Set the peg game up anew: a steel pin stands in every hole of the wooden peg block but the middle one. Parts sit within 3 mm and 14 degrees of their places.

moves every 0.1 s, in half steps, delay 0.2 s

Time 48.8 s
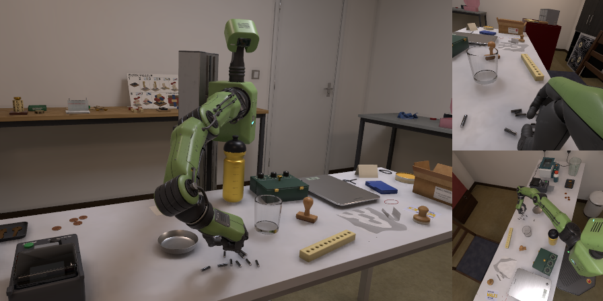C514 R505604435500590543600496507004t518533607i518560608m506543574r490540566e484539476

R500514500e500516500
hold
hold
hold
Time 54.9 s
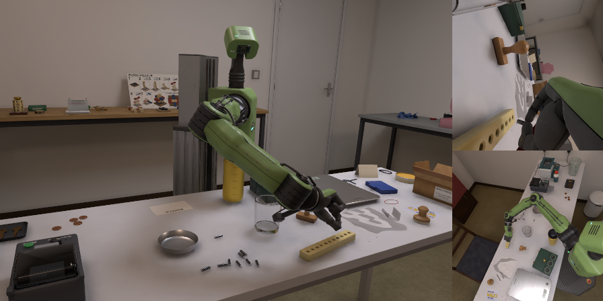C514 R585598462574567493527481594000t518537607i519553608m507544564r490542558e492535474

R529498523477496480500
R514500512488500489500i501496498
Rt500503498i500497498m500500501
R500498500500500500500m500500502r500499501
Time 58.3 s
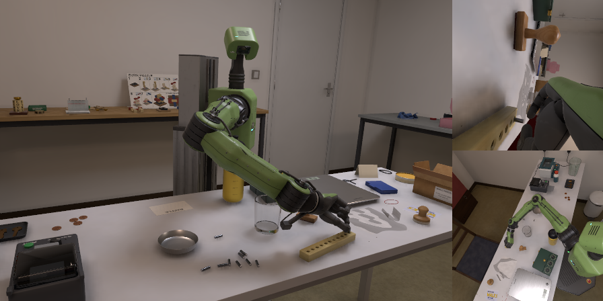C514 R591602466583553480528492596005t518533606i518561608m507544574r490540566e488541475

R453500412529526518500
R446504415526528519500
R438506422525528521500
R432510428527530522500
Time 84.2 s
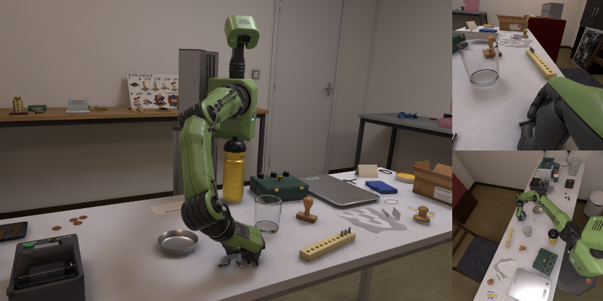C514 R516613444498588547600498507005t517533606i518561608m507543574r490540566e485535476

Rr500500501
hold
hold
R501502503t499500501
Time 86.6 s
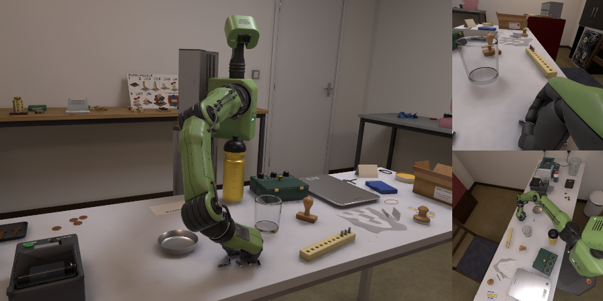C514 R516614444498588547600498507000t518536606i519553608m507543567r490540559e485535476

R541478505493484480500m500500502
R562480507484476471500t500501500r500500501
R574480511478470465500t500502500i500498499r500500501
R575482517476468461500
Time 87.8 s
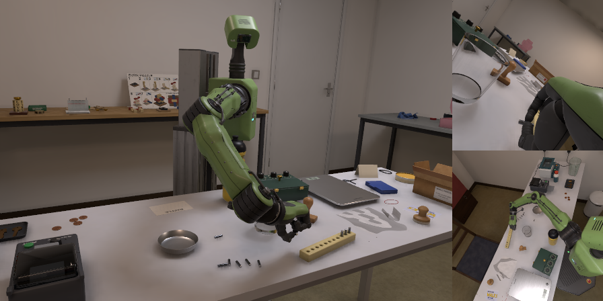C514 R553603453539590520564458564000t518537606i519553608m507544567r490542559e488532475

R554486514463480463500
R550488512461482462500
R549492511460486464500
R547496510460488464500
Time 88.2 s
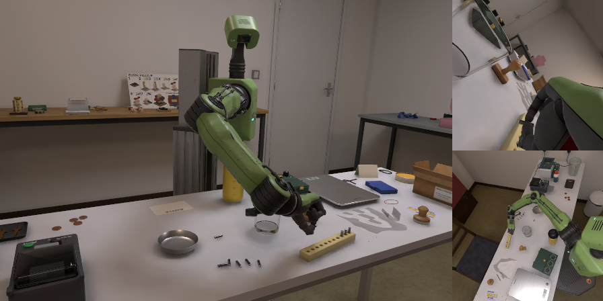C514 R566599456559581506540464584000t518537606i519553608m507544565r490543557e489530475

R544500511459490466500
R542502512459492466500i500497498
R533502511467496473500t500502499i500497499m500500501r500499501
R525500509475498479500m499500502r500499502
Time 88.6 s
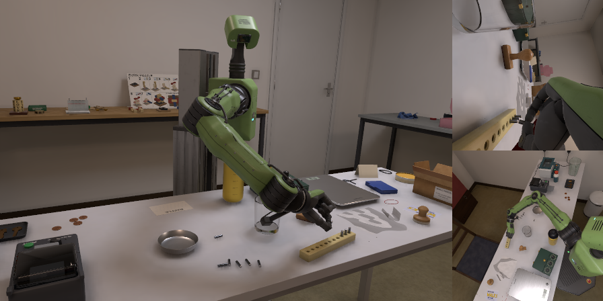C514 R577598458578562491524483595000t518537606i519553608m507544565r490543557e487532475

R513500505486498488500
Rm500500502r500500502
R500500500498500499500
hold
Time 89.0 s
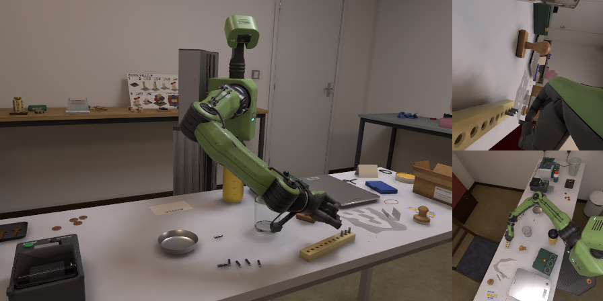C514 R583597459587546483520498598000t518537606i519553609m506544566r490542559e485536476

hold
R500512504502504501500
R501524507501510503500
R501528507501512503500
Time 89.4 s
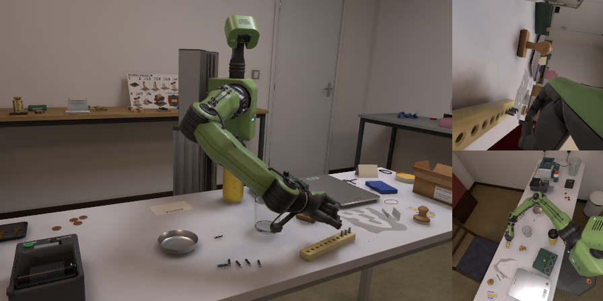C514 R583597459587546483520499598000t518537606i519553609m507544567r490542560e485536476

R500524504500512500500
R499520502500510500500
R500516500500510500500
R502512501
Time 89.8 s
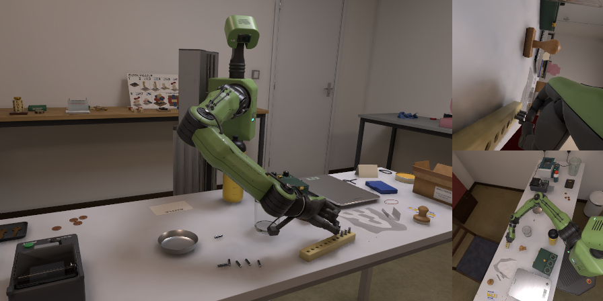C514 R583603460585547476528498596000t518537606i519553609m507544567r490542560e483539477

R502508501500506500500
R500506500
R500504500502502501500
hold
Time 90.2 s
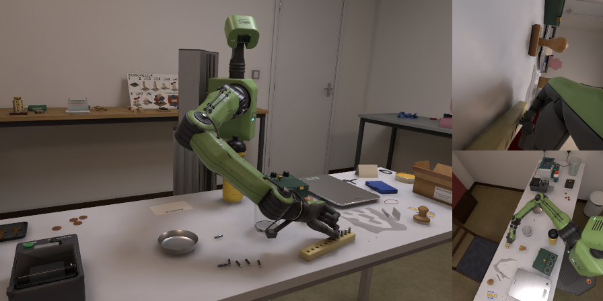C514 R583605460584547472533498594000t518537606i519553609m507544567r490542560e482542477

hold
hold
Rt500501499i500499499
Rt500501500i500499500
Rt500498500i500502500
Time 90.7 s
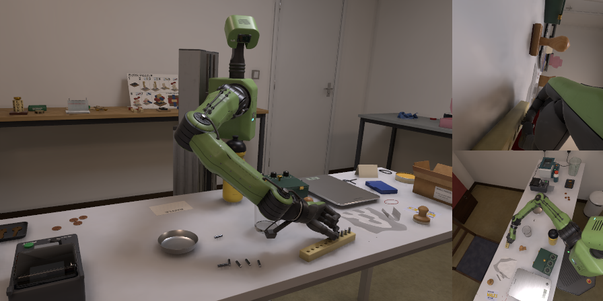C514 R583606460583547471534498594000t518537606i519553609m507544567r490542560e482542477

Rt500497500i500503500
Rt500495500i499505500
Rt500497500i499507500m500500502r500499503
Rt500499500i499505499m500501503r500499504
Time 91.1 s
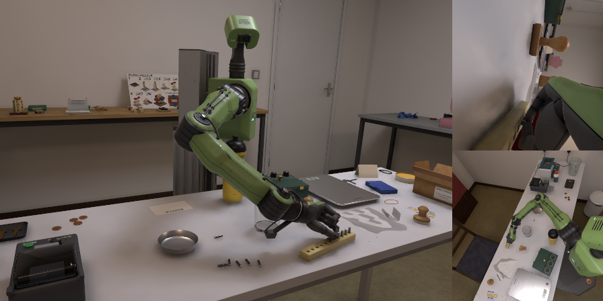C514 R583606460583547471534498594000t518535606i519554609m507544567r490542560e482542477

Rt500501500m500501503r500499504
R499494502500496500500m500500502
R496482503504490500500m499500502r500500502
R490474494512488502500m499500502
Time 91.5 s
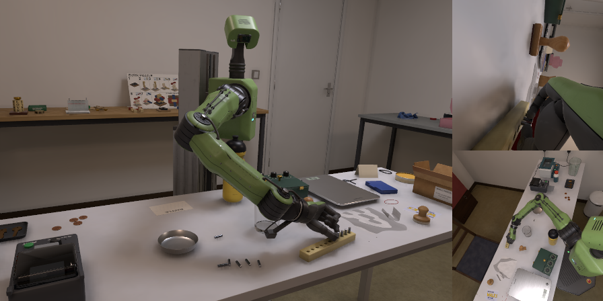C514 R583606460583547471534498594005t518533606i518561608m507545570r490541564e482542477

R479472479522494510500m500500502
R471476461529504518500
R465484448533514527500m500500502
R459488443536522534500
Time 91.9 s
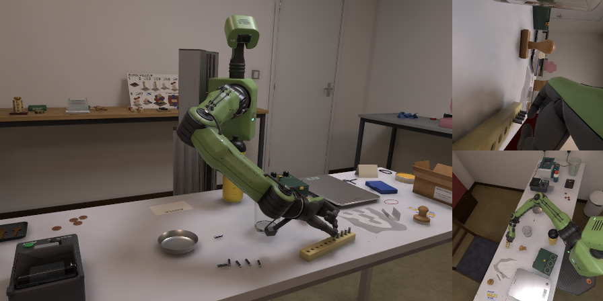C514 R581602459584550479528492596005t518533606i518561608m506544572r490541566e484538476

R456490443536526534500
R454492447535528536500
R449492451533528535500
R448492453532528536500
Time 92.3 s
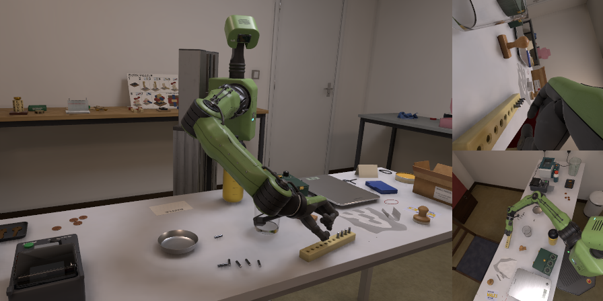C514 R571599447567573487545474585005t518533606i518561608m506544574r490541566e487533475

R448490457531530535500
R447488459531530535500
R445486463531532535500
R443482466531532535500
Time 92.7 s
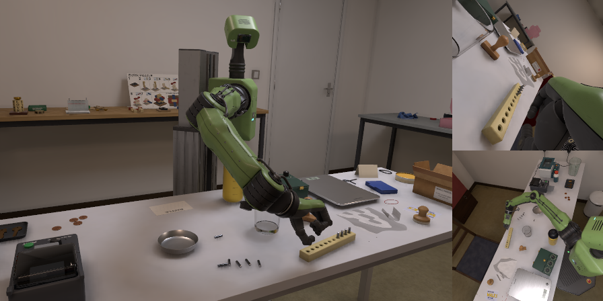C514 R559598437543590495569471566005t518533606i518561608m506544574r490541566e491528474

R441480470529532534500
R438480475528532536500
R438480479528532536500
R438478484526532535500
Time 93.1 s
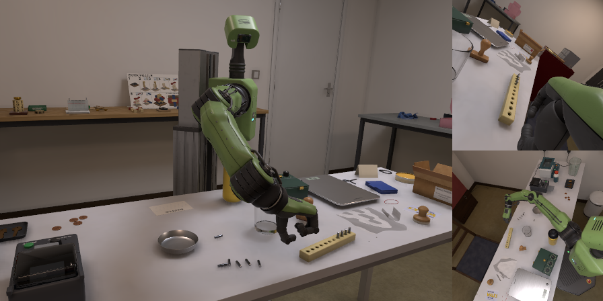C514 R546595430519598510588479541005t518533606i518561608m506544574r490541566e494526474

R437478486524532534500
R446482490522530531500
R459486495517522523500
R474490497510514515500
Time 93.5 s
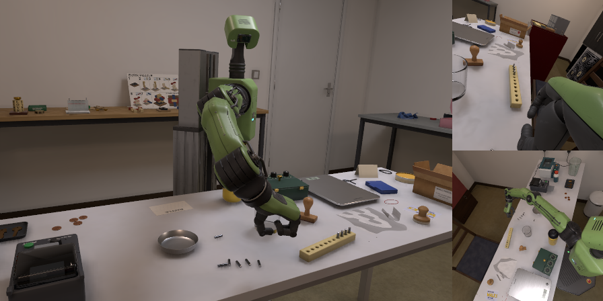C514 R531590427498596527599497516005t518533606i518561608m506544574r490541566e497526473

hold
R497498501
hold
hold
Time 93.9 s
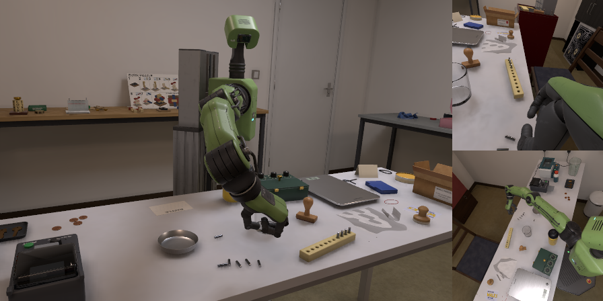C514 R525588426491593536600508504005t518533606i518561608m506544574r490541566e498526473

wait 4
R500504500
R500516500e500514500
R500532500e502532501
R500546500e500544500
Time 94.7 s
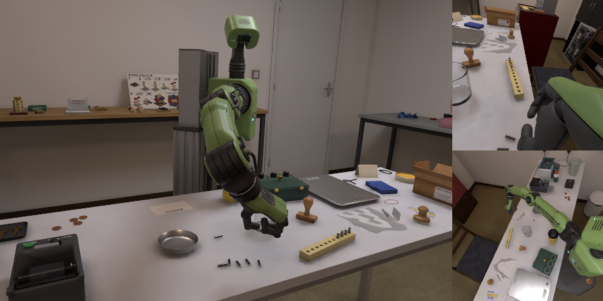C514 R525589426491593536600508505005t518533606i518561608m506544574r490541566e498526473

R500554500e500546500
R500552500e500546500
R500548500e500544500
R501544498e502544501
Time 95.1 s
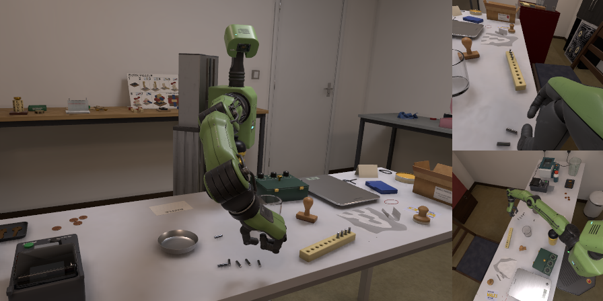C514 R524599426491593536600508505005t518533606i518561608m506544574r490541566e498535473

R501536498502500501500e503542499
R500520500e504530500
R501504498500500500500
hold
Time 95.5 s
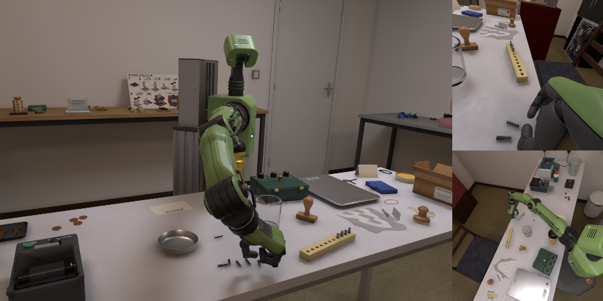C514 R525606427491593536600508505005t518533606i518561608m506544574r490541566e498544473

R500500500
hold
hold
hold
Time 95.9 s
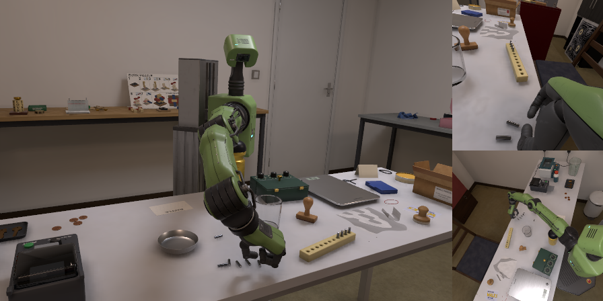C514 R525606427491593536600508504005t518533606i518561608m506544574r490541566e498544473

R500494500e500494500
R500480500e500480500
R500462500e500464500
R501450503e502456501
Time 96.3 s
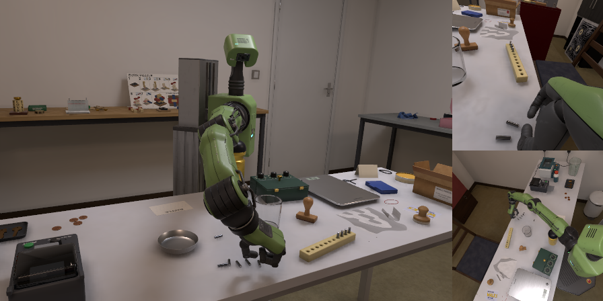C514 R525606426491593536600508505005t518533606i518561608m506544574r490541566e498543473

R501446503e502454501
R499450502e500454500
R499452502e500456500
R499454502e500456500
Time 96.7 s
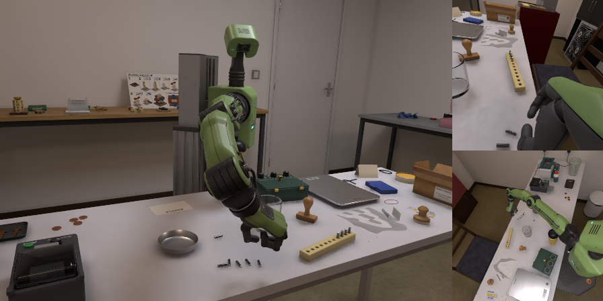C514 R525595426491593536600508505005t518533606i518561608m506544574r490541566e498534473

R501454503e500456500
R501458503e500456500
R501468503e497458501
R499484502
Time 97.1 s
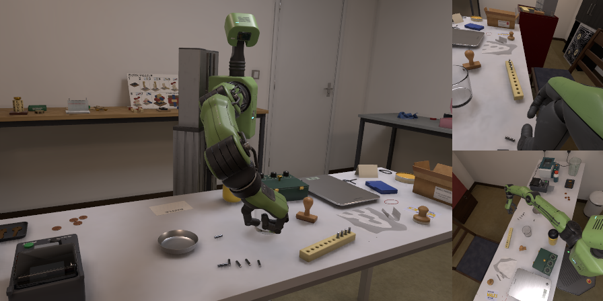C514 R525585426491593536600508505005t518533606i518561608m506544574r490541566e498524473

hold
hold
hold
hold
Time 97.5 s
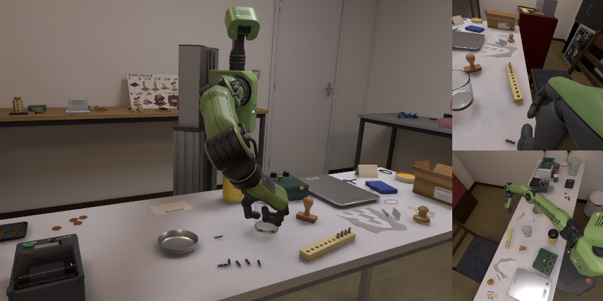C514 R524582426491593536600508505005t518533606i518561608m506544574r490541566e498519473

R485514498501512498500
R465532497505524496500
R446548495507534492500
R438558493508540490500
R434562495508544490500
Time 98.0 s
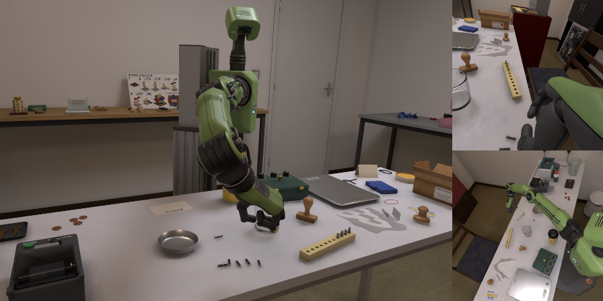C514 R521585426495592538600507496005t518533606i518561608m506544574r490541566e494521474

R434562495507544492500
R437560495507542492500
R442556497504538493500
R453544499503532495500
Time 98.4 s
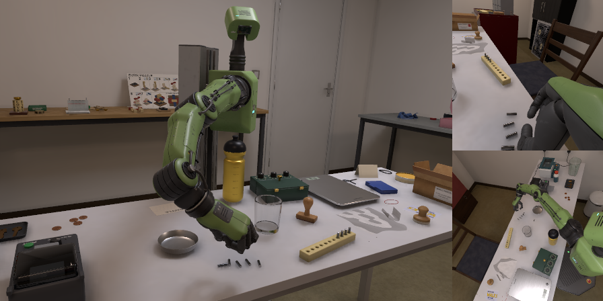C514 R508598425514590542594501466005t518533606i518561608m506544574r490541566e481531477

R468532500503522495500
R484516500501512498500
hold
R500498500
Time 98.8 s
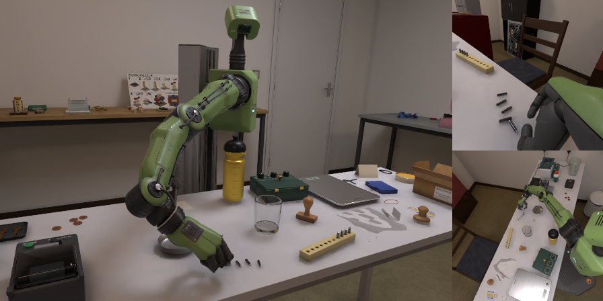C514 R499608425528587540583498445005t518533606i518561608m506544574r490541566e474539481

R501500503500500500500
hold
R502500501
R510504508503496499500
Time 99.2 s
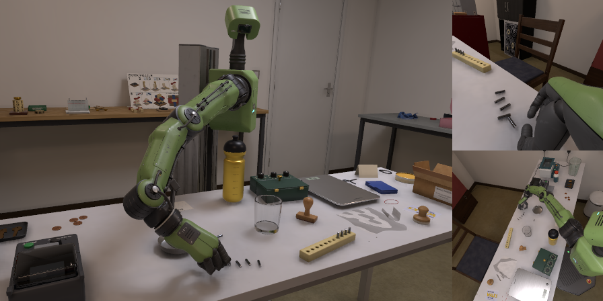C514 R498608425529587539582499443005t518533606i518561608m506544574r490541566e473539482

R517508519506494497500
R518514521506494497500
R514518517
R509518509
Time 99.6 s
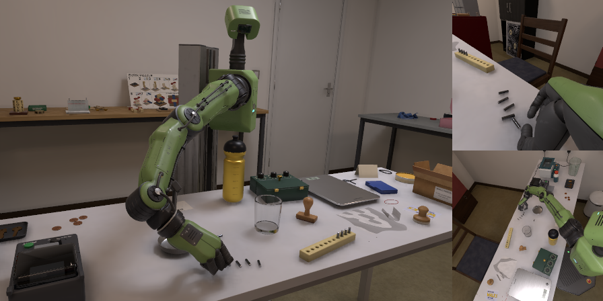C514 R500609427529586542583499445005t518533606i518561608m506544574r490541566e473539482

R504516505
R503514502500500500500
R502510501497502501500
hold
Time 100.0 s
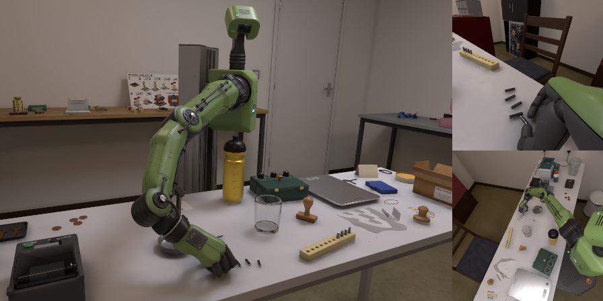C514 R502613429529585543584499446005t518533606i518561608m506544574r490541566e472540482

R499502502500500500500i500499500
hold
hold
Rt499503500i500496500
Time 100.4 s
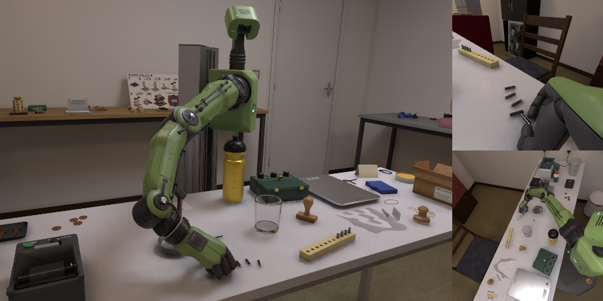C514 R502614430529586542584499445004t518534606i518561608m506544574r490541566e472540482

Rt499504500i500495500
hold
Ri501495500
Ri501495500
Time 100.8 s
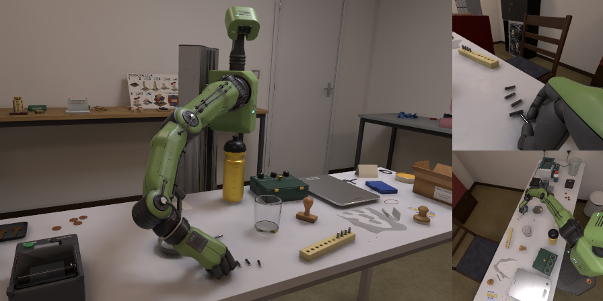C514 R502614429529586543584499445000t518536606i518558608m506544574r490541566e472541482

Rt499499501i500498500
Rt500499500i500499499m500500499
Rt500501499i500498498m500500497r500500497
hold
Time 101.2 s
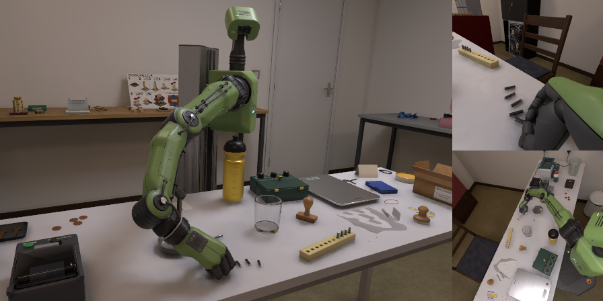C514 R502614429529586543584499445000t518537606i519554608m506544574r490541566e472541482

Rt500503499i500497499m500500497r500500497
Rm500500497r500500497
Rm500500497
Rm500500497r500500497
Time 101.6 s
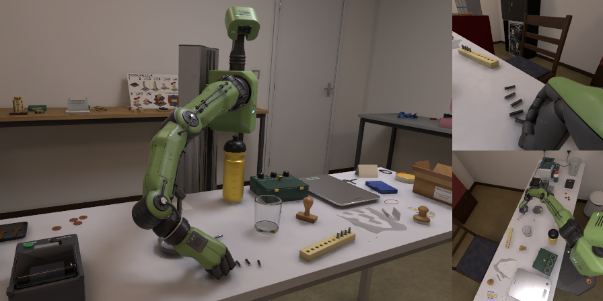C514 R502614429529586543584499445000t518537605i519554607m506544571r490541563e472541482

R500500500
R500492500m500500497r500501498
R503484502503496499500
R515478502500490496500r500501499
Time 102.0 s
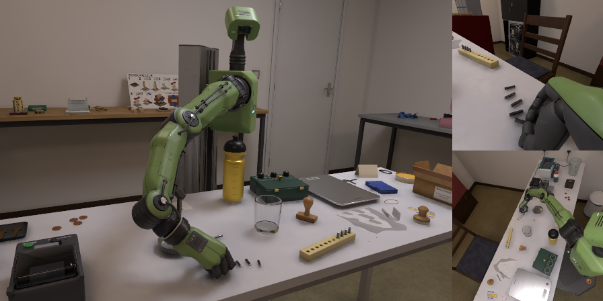C514 R502614429529586543584499445000t518537606i519554608m506544567r490541560e472541482

R530478500495482493500t500502499i500498499m500500501
R554478502483472489500r500500501
R574480507474462485500m500500502
R584484513469458482500r500500502
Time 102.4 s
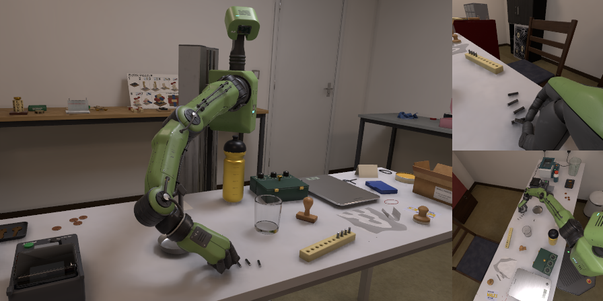C514 R505610430528585544587496451000t518537606i519554608m506544566r490542558e474539481

R584486517467458482500
R578490520467458482500
R572492526465458481500
R568494531466458479500
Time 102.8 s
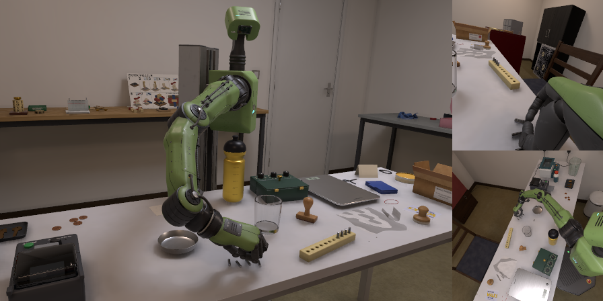C514 R522607431527590533596477482000t518537606i519554608m506544567r490542560e478536479

R562494532466460479500
R557492534466460479500
R553490532465460476500
R547486531466462474500
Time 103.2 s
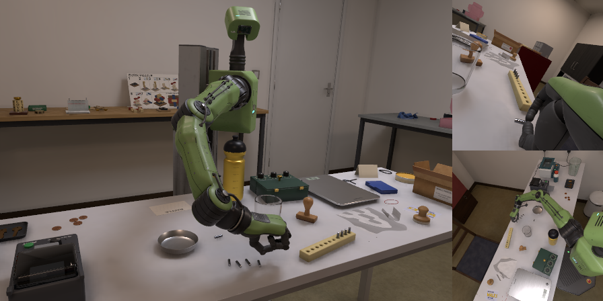C514 R537606437533593518591464519000t518537606i519554608m506544567r490542560e480534478

R543482529466462474500
R544480527464464473500
R546480524463466472500t501503499i501497498
R549482523461468471500r500500499
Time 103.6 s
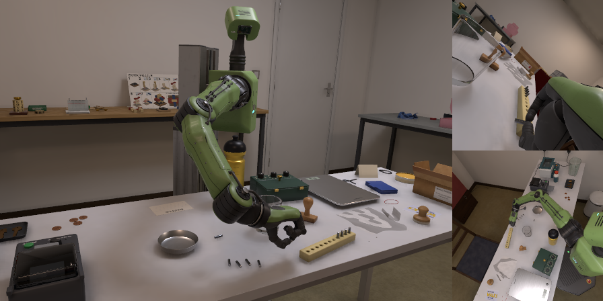C514 R547604442544589508576458550000t518537606i519554608m506544567r490542560e482532477

R553484525459472470500i501496498m500500499
R561488527457474471500t500504498m500500498r500500498
R564492529456478473500
R565496532455482475500t500503499
